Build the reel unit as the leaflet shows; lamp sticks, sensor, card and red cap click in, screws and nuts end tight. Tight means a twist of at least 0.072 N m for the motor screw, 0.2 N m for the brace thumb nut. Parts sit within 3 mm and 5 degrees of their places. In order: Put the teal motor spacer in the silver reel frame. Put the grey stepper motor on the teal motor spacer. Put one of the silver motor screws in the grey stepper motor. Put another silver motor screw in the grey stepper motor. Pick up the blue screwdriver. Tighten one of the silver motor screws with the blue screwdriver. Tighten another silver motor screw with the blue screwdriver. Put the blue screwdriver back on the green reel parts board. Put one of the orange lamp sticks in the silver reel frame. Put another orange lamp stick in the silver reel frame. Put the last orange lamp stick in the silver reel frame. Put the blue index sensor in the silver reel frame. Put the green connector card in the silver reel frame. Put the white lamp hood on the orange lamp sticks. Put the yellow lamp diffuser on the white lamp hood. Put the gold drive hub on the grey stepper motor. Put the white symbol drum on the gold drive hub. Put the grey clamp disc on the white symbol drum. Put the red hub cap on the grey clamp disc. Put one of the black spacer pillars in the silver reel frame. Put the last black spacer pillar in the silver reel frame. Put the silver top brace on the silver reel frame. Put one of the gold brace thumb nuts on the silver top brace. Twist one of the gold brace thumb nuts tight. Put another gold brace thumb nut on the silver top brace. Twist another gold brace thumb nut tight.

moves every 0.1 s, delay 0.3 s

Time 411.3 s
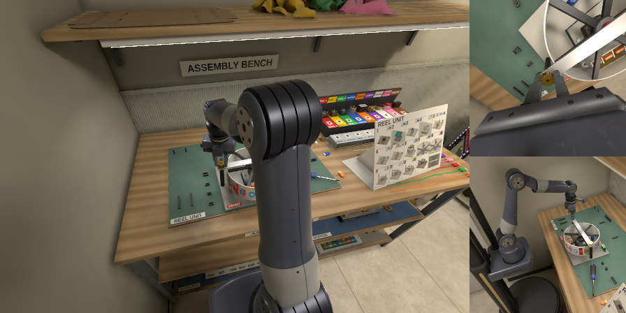C544 R491635379500600500599500483026e518538308

R500499498500522501500
R500499498500535500500
R500499498500551500500
R500499498500558501500
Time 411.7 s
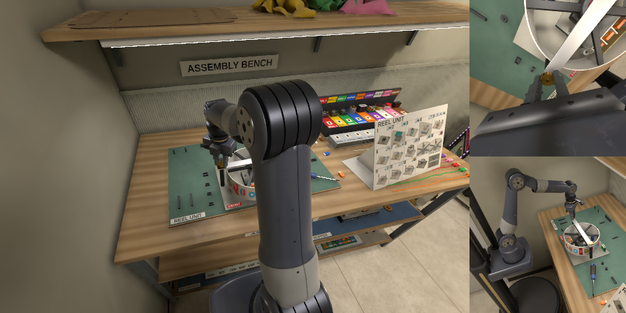C544 R491635379500600501589500454026e518538308

R500499498500558501500
R500499498500544501500
R500499498500528500500
R500499499500521500500
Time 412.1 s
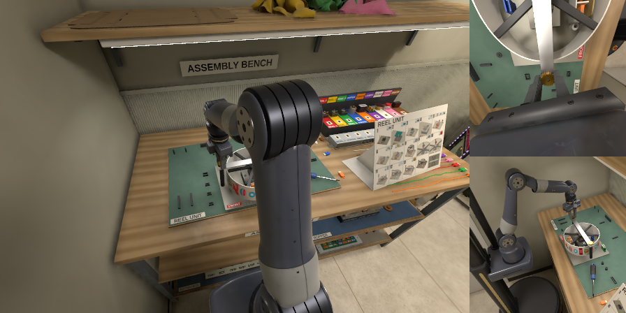C544 R491635378500600500534500406026e518538308

R500499499500520500500
R500499499500520501500
R500499499500522501500
R500499499500536500500
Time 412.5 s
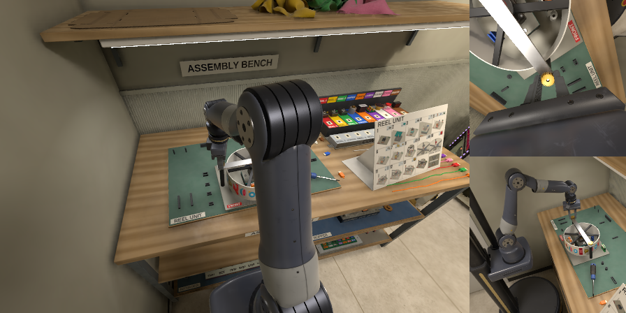C544 R491635378501600500491500400026e518538308

R500500499500543500510
R500500499500509500507
R500499499500466500500
R500499500500445500500
